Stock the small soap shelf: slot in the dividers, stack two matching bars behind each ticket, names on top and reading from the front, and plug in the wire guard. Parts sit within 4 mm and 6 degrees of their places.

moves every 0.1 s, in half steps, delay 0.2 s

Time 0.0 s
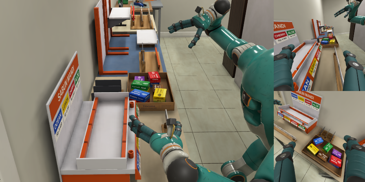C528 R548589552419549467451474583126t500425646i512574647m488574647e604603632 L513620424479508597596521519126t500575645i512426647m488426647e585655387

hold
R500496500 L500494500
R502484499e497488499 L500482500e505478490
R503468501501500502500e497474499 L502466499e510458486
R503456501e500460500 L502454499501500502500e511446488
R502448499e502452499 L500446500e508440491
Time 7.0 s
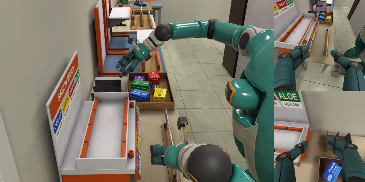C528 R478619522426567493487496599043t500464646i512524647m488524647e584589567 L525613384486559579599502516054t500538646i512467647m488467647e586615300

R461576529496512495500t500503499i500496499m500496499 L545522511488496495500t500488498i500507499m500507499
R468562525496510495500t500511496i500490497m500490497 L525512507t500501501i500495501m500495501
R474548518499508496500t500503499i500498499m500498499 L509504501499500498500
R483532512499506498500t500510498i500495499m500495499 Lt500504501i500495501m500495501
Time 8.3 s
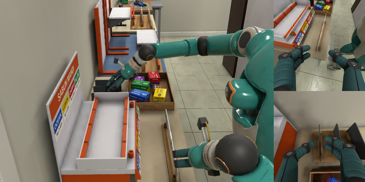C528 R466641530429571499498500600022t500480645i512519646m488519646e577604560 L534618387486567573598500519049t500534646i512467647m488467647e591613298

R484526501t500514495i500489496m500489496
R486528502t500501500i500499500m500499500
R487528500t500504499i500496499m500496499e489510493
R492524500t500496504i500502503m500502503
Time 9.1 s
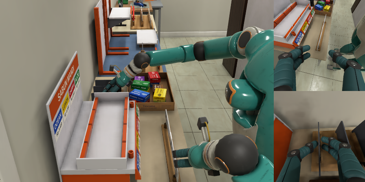C528 R461651531429571499498500600007t500488646i512512647m488512647e573609557 L534618387486567573598500519049t500534646i512467647m488467647e590613297

Rt500505500i500495500m500495500
Rt500502500i500498500m500495500
Rt500507496i500494497m500494497
Rt500518490i500486493m500487493
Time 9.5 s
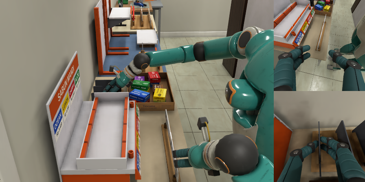C528 R461651531429571499498500600000t500491646i512509647m488508647e573609557 L534618387486567573598500519049t500534646i512467647m488467647e590613297

Rt500526483i500480489m500480489
R500498500t500526483i500480489m500480489
R499484498t500526484i500480489
R499466498
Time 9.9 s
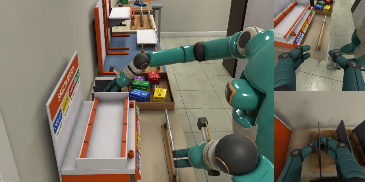C528 R461651531429571499498500600000t500493644i512507646m488507646e573609557 L534618387486567573598500519049t500534646i512467647m488467647e590613297

R501450489t500525485
R501438477
R503428457
R504420440
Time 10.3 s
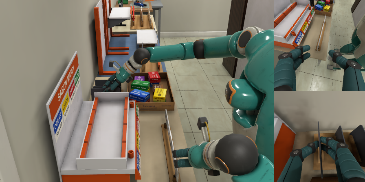C528 R461641528429571499498500600000t500493644i512507646m488507646e572606558 L534618387486567573598500519049t500534646i512467647m488467647e590613297

R507416427501502497500e458474488
R507414416e448474481
R509424407e442482470
R508440399500500500500e439492460
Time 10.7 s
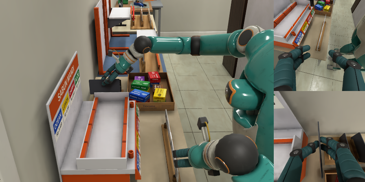C528 R463623513430571500499499600000t500493644i512507646m488507646e564601555 L534618387486567573598500519049t500534646i512467647m488467647e590613297

R510458392e436500449
R510480386502500499500e433510439
R511496381e434514428
R512506377500502500500e435516420
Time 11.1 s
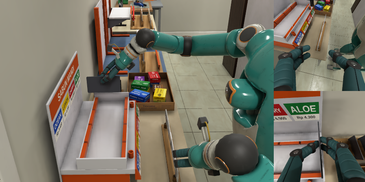C528 R466614490430571501500499600000t500493644i512507646m488507646e550600545 L534619387486567573598500519049t500534646i512467647m488467647e590613298

R513508374500502500500e439516412
R515512374e445514404
R513510374502500499500e450510400
R514512376e457506396
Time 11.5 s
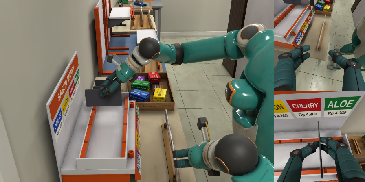C528 R468615463430571502501498600000t500493644i512507646m488507646e537604526 L534618387486567573598500519049t500534646i512467647m488467647e590613298

R513516381e466506397
R511512388501502502500e473502401
R510516405e481502414
R510514424e491500432
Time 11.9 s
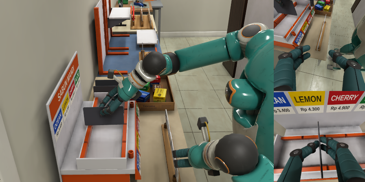C528 R471618437430571503502497600000t500493644i512507646m488507646e529605503 L534618387486567573598500519049t500534646i512467647m488467647e590613298

R507508450
R504504472
R500506487
hold
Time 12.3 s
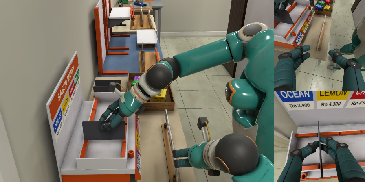C528 R473620425429571504502497600000t500493644i512507646m488507646e528605492 L534618387486567573598500519049t500534646i512467647m488467647e591613298

R500500500
hold
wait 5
R501500502503502501500
R499500503504502501500
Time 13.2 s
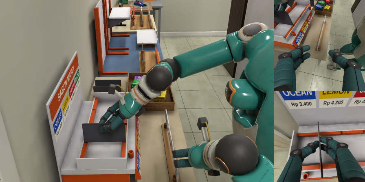C528 R473621425429571503502497600000t500493644i512507646m488507646e528605492 L534618387486567573598500519049t500534646i512467647m488467647e591613298

R498504501504502501500
R500508500
R500512500501500502500
R501516502
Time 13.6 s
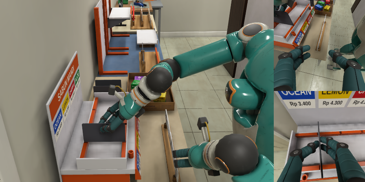C528 R472621425429570506503495600000t500493644i512507646m488507646e528605491 L534618387486567573598500519049t500534646i512467647m488467647e591613298

R501520502
R500524500
R498524501
R500522500
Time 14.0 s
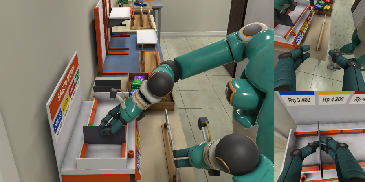C528 R473624425428569506503495600000t500493644i512507646m488507646e529607492 L535618387486567573598500519049t500534646i512467647m488467647e591613298

hold
R501510502
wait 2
R501504502t500513493i500490495m500489495
R501500502t500499500i500499500m500499500
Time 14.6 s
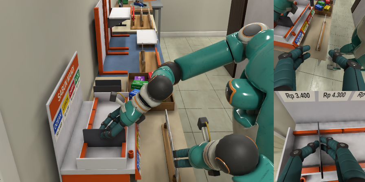C528 R473626425428569506503495600000t500493644i512507646m488507646e529608492 L535619387486567573598500519049t500534646i512467647m488467647e591613298

Rt500499500i500501500m500501500
R500496500t500498500i500503500m500503500
R504480501t500497500i500504500m500504500e494484500
R511464503t500492500i500508500m500508500e490478501
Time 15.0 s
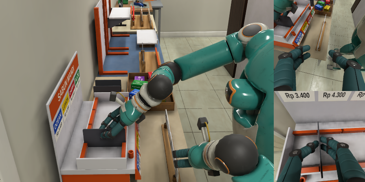C528 R473626425428570506503495600001t500490645i512509646m488509646e529608492 L534618387486567573598500519049t500534646i512467647m488467647e591613298

R512454513t500491500m500508500
R511458530t500496500i500503500m500504500
R505466555t500493500i500507500m500507500
R501484577e509498570
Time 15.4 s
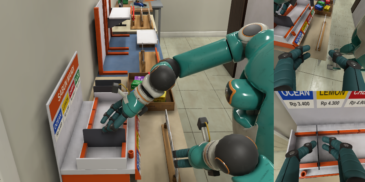C528 R475617428428569506503495600016t500482645i512516646m488516646e527604494 L534618387486566573598500519049t500534646i512467647m488467647e590613298

R495498600499500498500e521504594
R491506614497498499500e533510607
R489512621e543510612
R491514620e550506608
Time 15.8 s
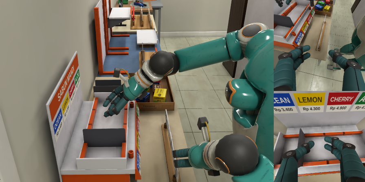C528 R474616449429570505502496600026t500477645i512521646m488521646e532605513 L534618387486566573598500519049t500534646i512467647m488467647e591613298

R491512620m500501500e560500605
R491512620497498499500e566494599
R489512621e571490593
R490514623e575486586
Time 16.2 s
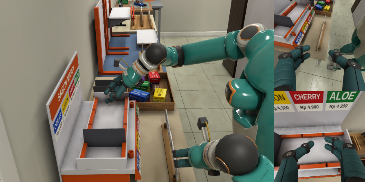C528 R472618475429570503501497600027t500477645i512522646m488522646e544605536 L534618387486566573598500519049t500534646i512467647m488467647e591613298

R491514620e576482577
R491518618498500501500e576480569
R491526618e575480558
R493530618498498501500
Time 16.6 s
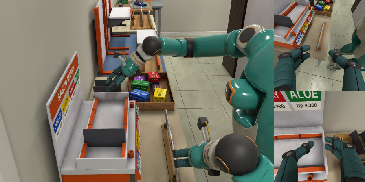C528 R470622501429570502501498600027t500477645i512522646m488522646e560601553 L534618387486566573598500519049t500534646i512467647m488467647e591613298

R492534616
R491542614
R492542609500500500500
R492540603e537486518
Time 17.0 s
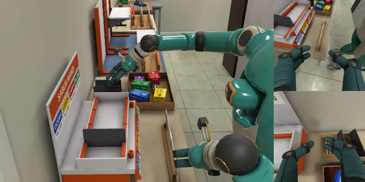C528 R468629526429570501499499600027t500477645i512522646m488522646e575598562 L534618387486566573598500519049t500534646i512467647m488467647e591613298

R494534588498500501500
R496528568
R497520545
R498510526
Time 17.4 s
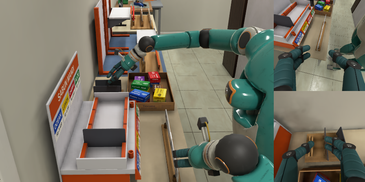C528 R467637545429570499499500600027t500477645i512522646m488522646e581596564 L534618387486566573598500519049t500534646i512467647m488467647e590613298

R500504513
hold
hold
hold
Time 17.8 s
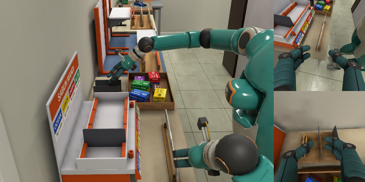C528 R466638548429570500499500600027t500477645i512522646m488522646e581596565 L534618387486567573598500519049t500534646i512467647m488467647e590613298

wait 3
R495510497
R489522497499498498500t500507498i500495499m500495499
R484532497t500502500i500497500m500497500
R484534497t500504499i500497499m500497499
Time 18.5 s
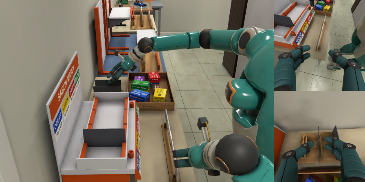C528 R465640548429571499499500600025t500478645i512521646m488521646e580597564 L534618387486567573598500519049t500534646i512467647m488467647e590613298

R487536498t500511496i500491497m500491497
R487536500t500502501i500497501m500497501
R489530499t500500502
R493522498t500499503i500499502m500499502
